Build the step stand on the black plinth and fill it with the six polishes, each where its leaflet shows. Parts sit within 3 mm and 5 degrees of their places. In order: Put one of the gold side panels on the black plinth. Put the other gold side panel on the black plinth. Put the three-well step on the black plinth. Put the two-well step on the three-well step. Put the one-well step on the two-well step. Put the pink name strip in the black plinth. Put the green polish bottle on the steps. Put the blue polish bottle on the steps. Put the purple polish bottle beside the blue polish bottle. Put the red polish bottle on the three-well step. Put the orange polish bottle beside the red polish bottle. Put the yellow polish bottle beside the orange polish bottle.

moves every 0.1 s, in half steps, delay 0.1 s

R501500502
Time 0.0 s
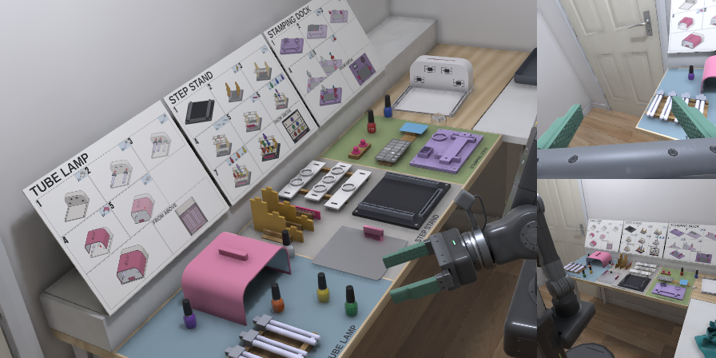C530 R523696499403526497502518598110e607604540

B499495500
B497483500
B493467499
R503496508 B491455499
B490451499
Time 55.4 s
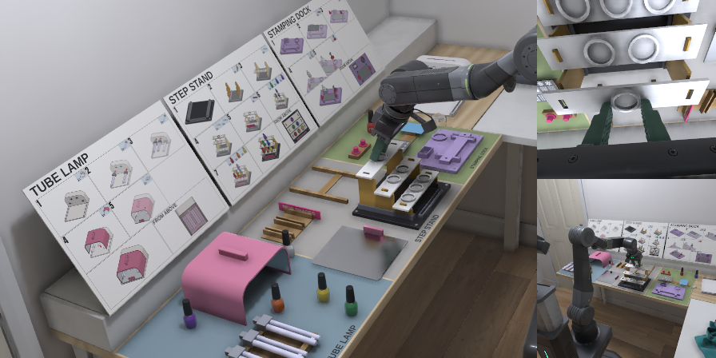C530 R537734671466591522447500415035e613645592

hold
hold
hold
R499502498
R500506497
R502510499
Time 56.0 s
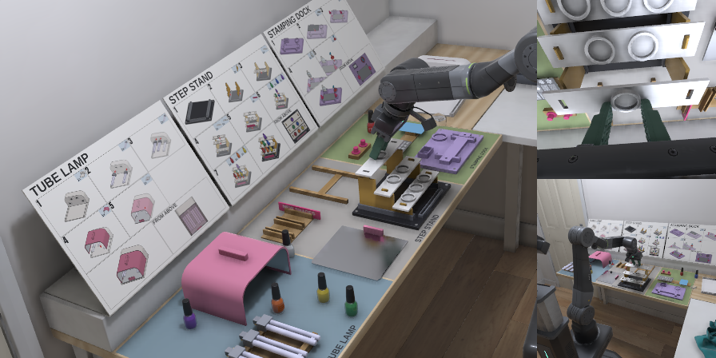C530 R537734671466591522447500415035e613645592

R502510499
R502510499
R502510499
R502508499
hold
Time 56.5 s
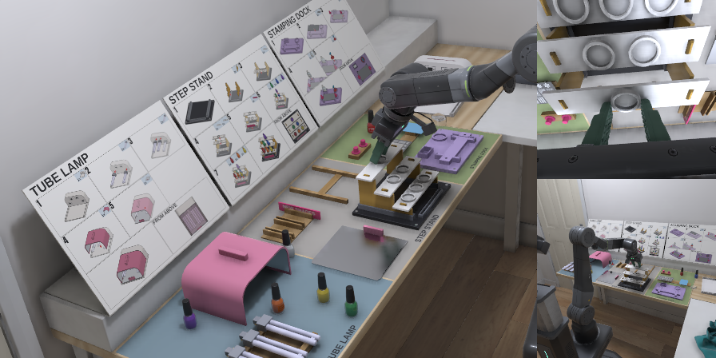C530 R537737671466591522447500415035e612645593

hold
R502498499500500500510
R502498499500500500508
hold
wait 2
R499498498
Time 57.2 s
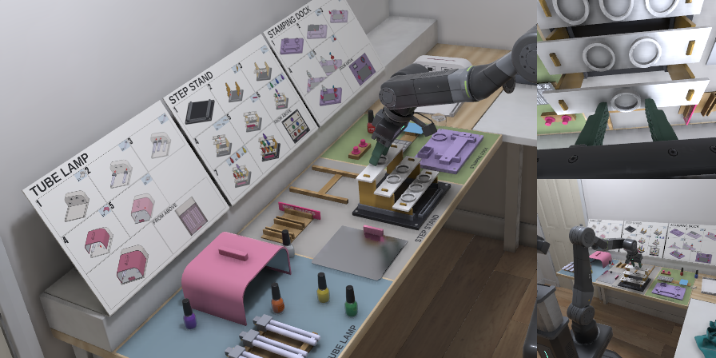C530 R538737671466591521447500415042e612645593

hold
hold
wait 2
R502482499
R500466497501500502475
R491468494502500503500
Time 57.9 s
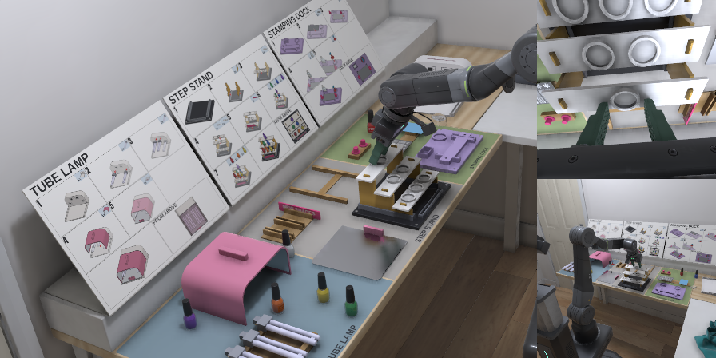C530 R537735671465591522447500415043e613645592

R476482490503500505500
R452504481505500507500
R427522471506500508500
R411532465507500510500
R404534463507500513500
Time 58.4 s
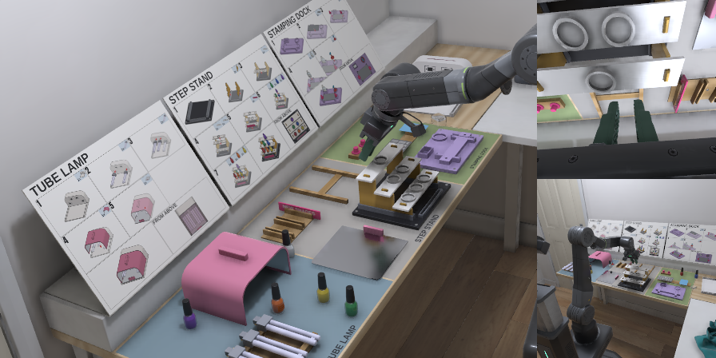C530 R525735666461588525446500416018e607646592

R403534461507500513500
R403532461507500513500
R406532462507500513500
R414530466507500510500
R438526478506500508500
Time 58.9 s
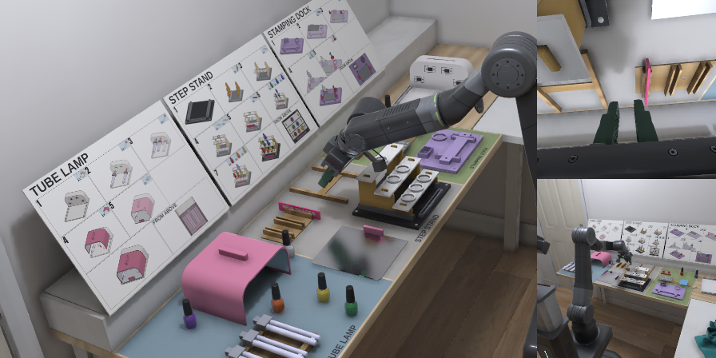C530 R498745656452582531446500416018e591652592

R463520492
R484510499
R496502501
hold
hold
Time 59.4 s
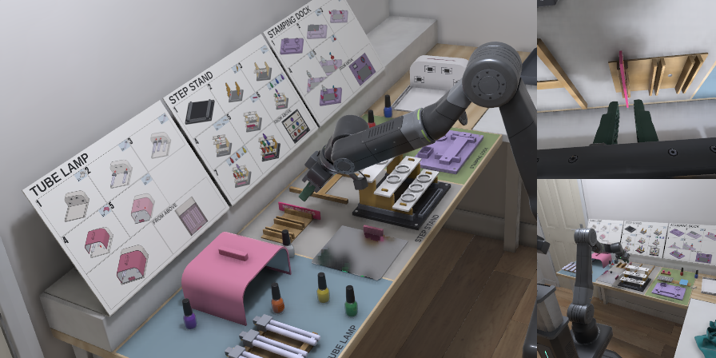C530 R491748654450580532446500416018e587654593

hold
R493512505
R485526510
R483534514
R487534512
R490528507
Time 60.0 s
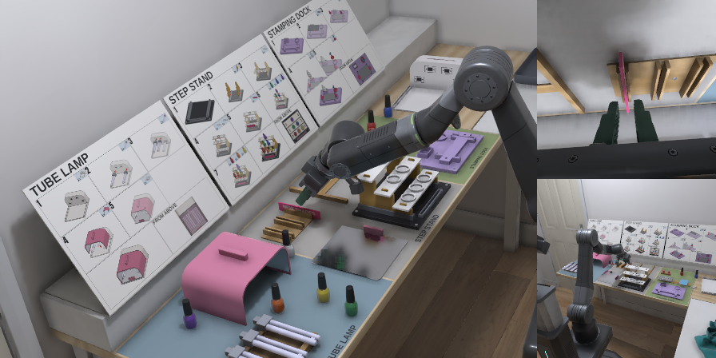C530 R488754657450580532446500416018e581658595

R497522502
R500510500
hold
hold
R502498499500500500482
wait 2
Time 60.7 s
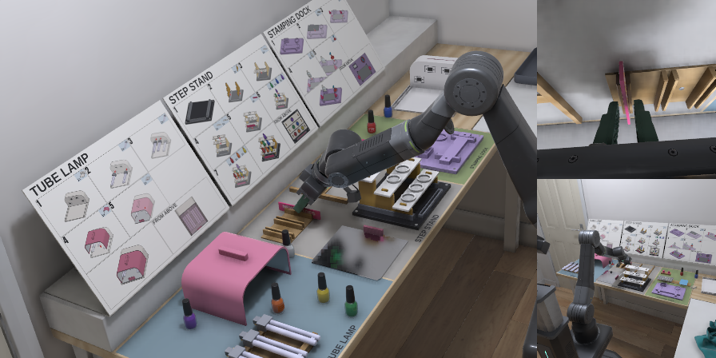C530 R486758657450580532446500416018e579659596

hold
hold
hold
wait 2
R504482499501502502500
R511464495501506502500
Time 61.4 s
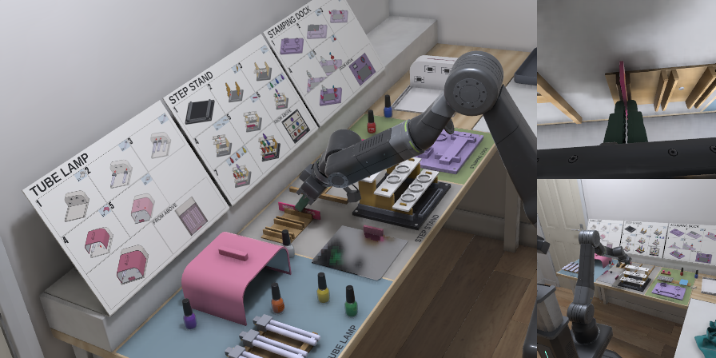C530 R487757657450580533446500416002e580659596

R532446482500516500500
R553436472500526500500
R569432463500532500500
R574434459500536500500
R576436458500538500500
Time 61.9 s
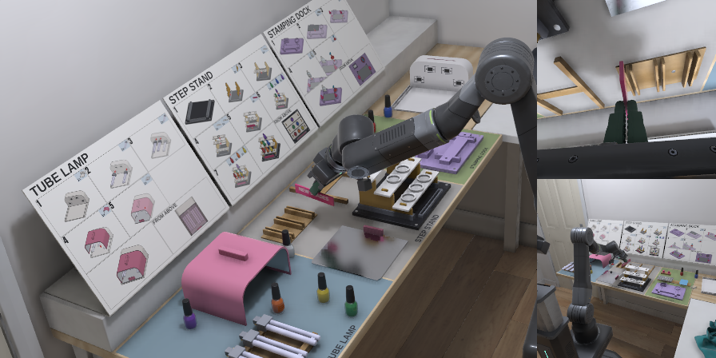C530 R501741650459580544427500432002e596649587

R577436460500540500500
R576442462500540500500
R576450468499538498500
R574466479499538498500
R573480489500538500500
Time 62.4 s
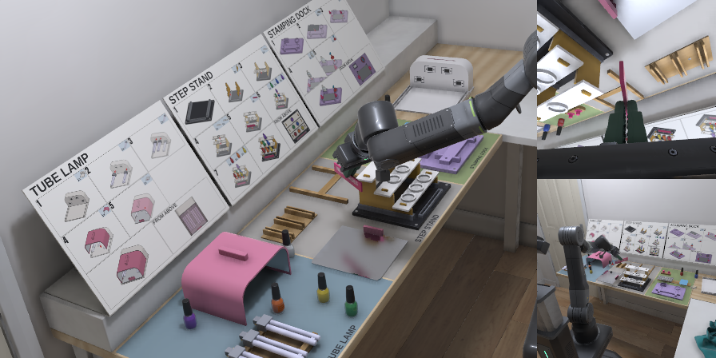C530 R521727641477580556408500462002e613643579

R573498499500538500500
R572510508499538498500
R569522517499538498500
R570528522500540500500
R571532523500540500500
